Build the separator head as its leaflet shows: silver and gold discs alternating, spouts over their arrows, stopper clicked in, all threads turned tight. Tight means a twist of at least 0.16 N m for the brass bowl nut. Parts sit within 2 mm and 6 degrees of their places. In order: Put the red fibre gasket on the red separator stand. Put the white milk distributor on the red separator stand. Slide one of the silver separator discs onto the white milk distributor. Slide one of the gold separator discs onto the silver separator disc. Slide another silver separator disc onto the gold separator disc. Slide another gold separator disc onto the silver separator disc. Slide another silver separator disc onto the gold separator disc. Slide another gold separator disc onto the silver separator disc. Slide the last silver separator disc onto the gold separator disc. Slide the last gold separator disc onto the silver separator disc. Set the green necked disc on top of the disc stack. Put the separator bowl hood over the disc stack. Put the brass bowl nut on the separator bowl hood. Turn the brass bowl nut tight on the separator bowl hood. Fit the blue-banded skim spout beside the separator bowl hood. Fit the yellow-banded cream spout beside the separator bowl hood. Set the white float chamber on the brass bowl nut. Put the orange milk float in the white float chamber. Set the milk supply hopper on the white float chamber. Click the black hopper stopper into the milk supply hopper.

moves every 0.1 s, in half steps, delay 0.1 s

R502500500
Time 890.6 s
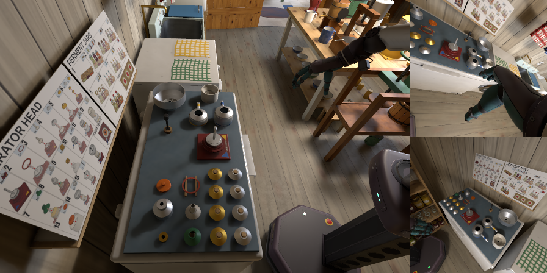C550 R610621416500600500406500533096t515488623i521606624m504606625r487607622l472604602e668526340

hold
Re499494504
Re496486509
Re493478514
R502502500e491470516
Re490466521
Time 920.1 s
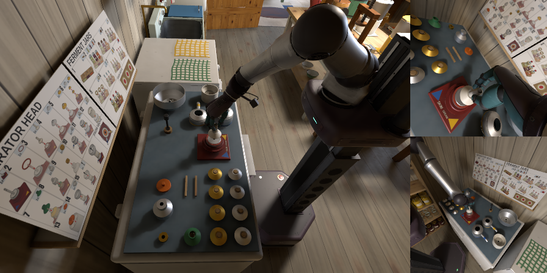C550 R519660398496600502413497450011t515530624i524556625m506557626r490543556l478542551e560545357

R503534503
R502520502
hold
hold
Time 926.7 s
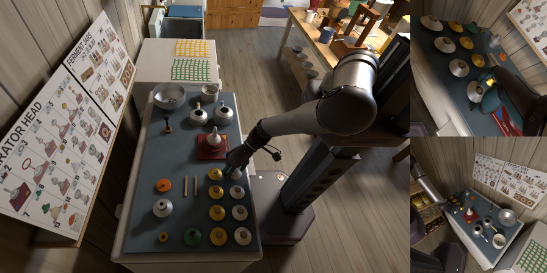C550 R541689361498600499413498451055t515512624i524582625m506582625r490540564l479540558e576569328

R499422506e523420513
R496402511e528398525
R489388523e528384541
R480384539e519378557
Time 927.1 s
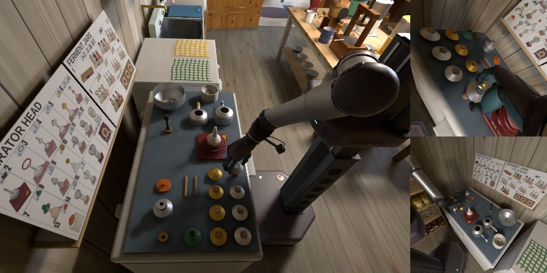C550 R540676362498600499413498451055t515512624i524582625m506582625r490540564l479540558e579557330

R468392560e503392571
R458406577e489412578
R449428593e466444577
R441450605e449472575
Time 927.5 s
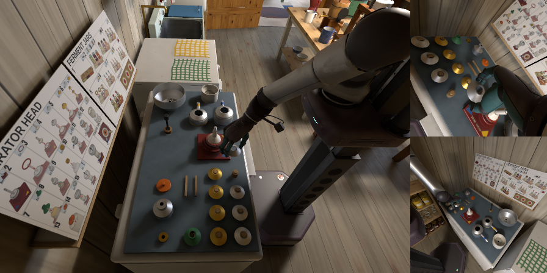C550 R535659371498600499413498451055t515512624i524582625m506582625r490540564l479540558e580539340

R439472612e432498570
R439488612e426518565
R446504600
R457518581
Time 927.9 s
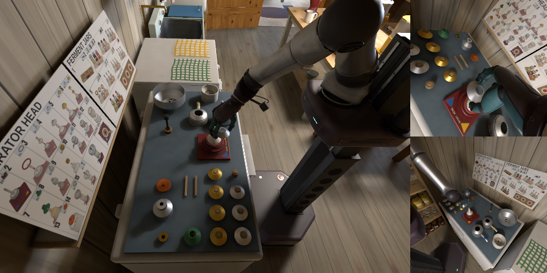C550 R524655389498600500413498451055t515512624i524582625m506582625r490540564l479540558e570537352

R471530556
R485532532
R495524513
hold
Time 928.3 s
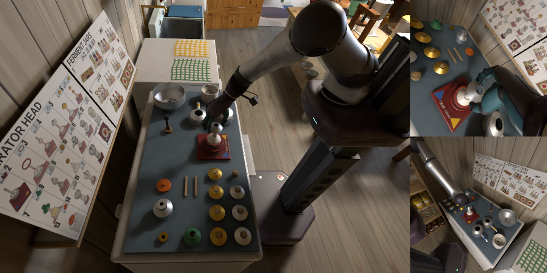C550 R519659398499600499413499451055t515512624i524582625m506582625r490540564l479540558e561543359

R500504502
hold
hold
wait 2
R505512503498500498500
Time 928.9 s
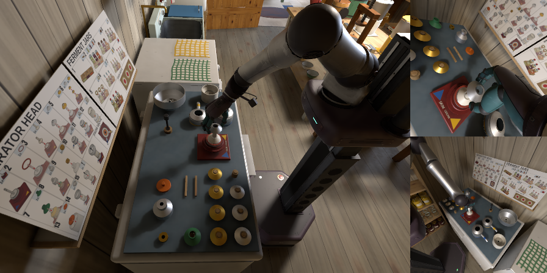C550 R519661398498600500413498451055t515512624i524582625m506582625r490540564l479540558e560544359

R505528505
R505544505498500498500e472542504
R503554503e470552503
R502560502e470556503
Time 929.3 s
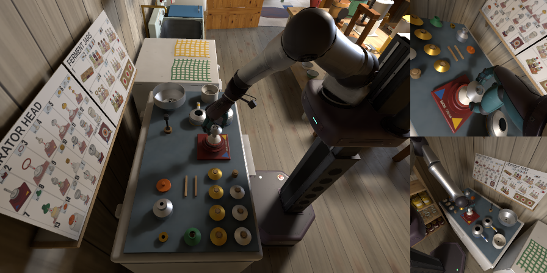C550 R519664398499600499413499451055t515512624i524582625m506582625r490540564l479540558e557548360

R502558502e472554504
R502546502e480544500
R502534502
R502520502
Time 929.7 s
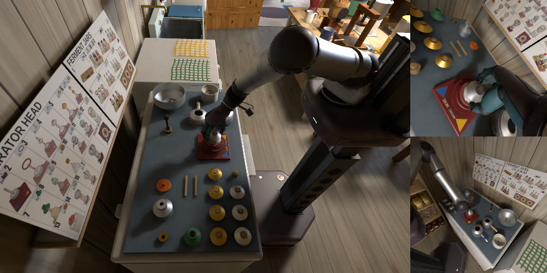C550 R520674398499600498413499451055t515512624i524582625m506582625r490540564l479540558e553556360

hold
hold
hold
hold
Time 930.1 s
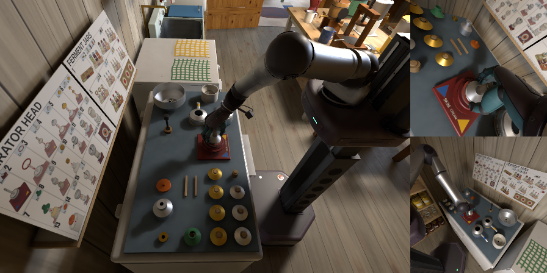C550 R520676398499600498413498451055t515512624i524582625m506582625r490540564l479540558e552558360

R502498502t500501500
Rt500499500i500499500
R502496502t500498500i500502500m500502500
R502492502t500496500i500505500m500505500
R502480502t500495500i500506500m500506500
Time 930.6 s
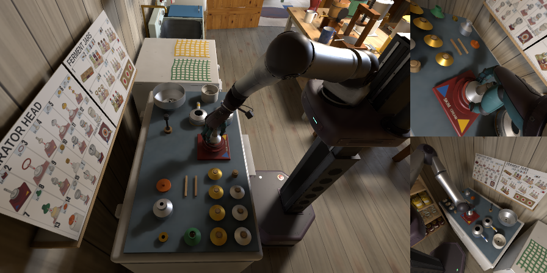C550 R520676398499600498413499451057t515511624i524583625m506583625r490540564l479540558e552558360

R500462502m500504500r500500501l500500501
R500436502
R502414502e540426497
R503404495r500500501l500500501e552420493
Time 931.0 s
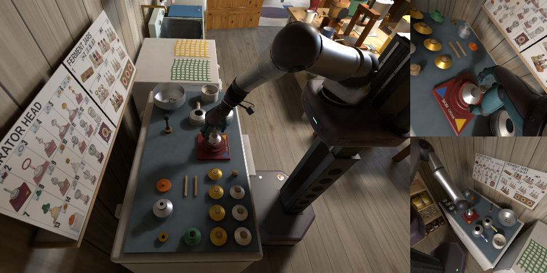C550 R519669398499600498413499451066t515506624i524588625m506588625r490540565l478540558e554553360

R502408483e558422485
R503430456e562436474
R502456428l501499501e565450459
R504482399e566468446
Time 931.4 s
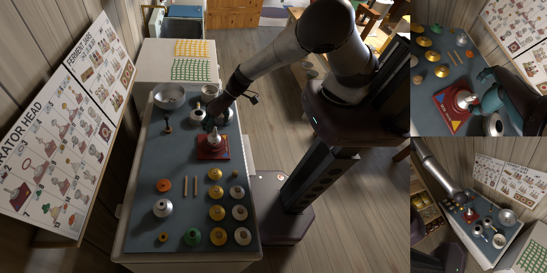C550 R520655394499600498413498451067t515506624i524588625m506588625r490540566l478540559e563541358

R504502380e566482438
R505528374e553506433
R506554380e536532431
R505582403500500502500e511566430
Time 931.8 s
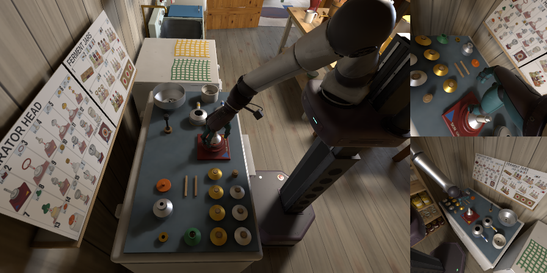C550 R520657374499600498413499451067t515506624i524588625m506588625r490540566l479539560e573537349

R504604425e492590436
R504612452e482602445
R504606472e475602461
R503586487e479584472
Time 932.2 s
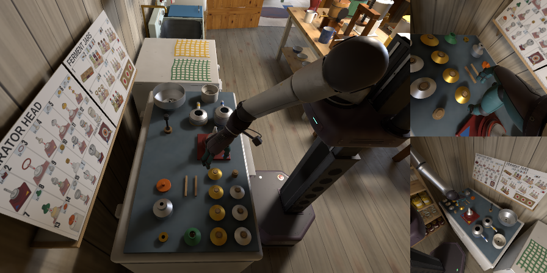C550 R520673362499600499413499451067t515506624i524588625m506588625r490540566l479539560e573550338

R503564497
R504536499
R502516502
R502504502
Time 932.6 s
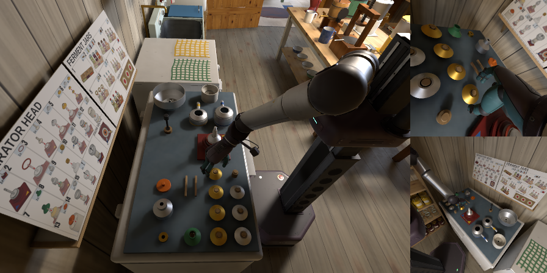C550 R520683361499600499413498451067t515506624i524588625m506588625r490540566l479539560e570561335

hold
hold
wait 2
R501508504
R501518504
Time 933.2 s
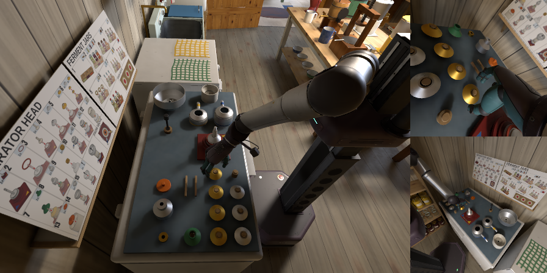C550 R520684361498600499413498451067t515506624i524588625m506588625r490540566l479539560e570562335

R501530504
R500534502
R502530502
R502522502
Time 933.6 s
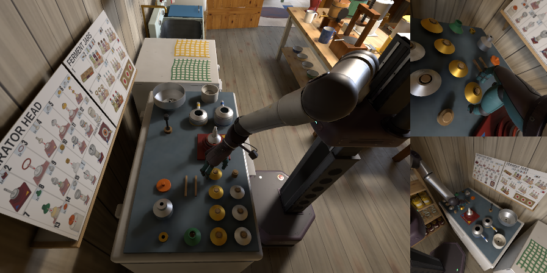C550 R520689361499600499413498451067t515506624i524588625m506588625r490540566l479539560e569566334

hold
R502506502
hold
R500500502
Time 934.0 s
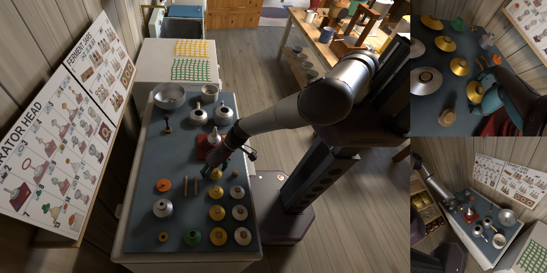C550 R520691361499600499413498451067t515506624i524588625m506588625r490540566l479539560e568569334

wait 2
Rt500506500i500495500m500495500
hold
Ri500495500m500495500
Rt500504500i500495500m500495500
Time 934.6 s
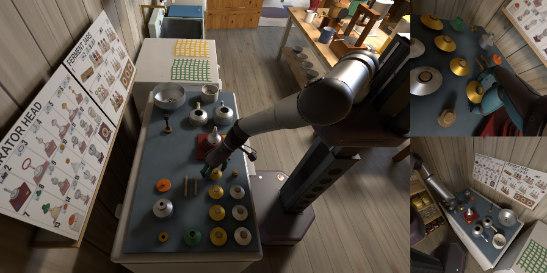C550 R520691361499600499413498451059t515510624i524584625m506584625r490540566l479539560e568569334

Rt500501500i500499500m500499500r500500499l500500499
Rt500502500i500499500
Rl500501498
Rm500499500r500501499
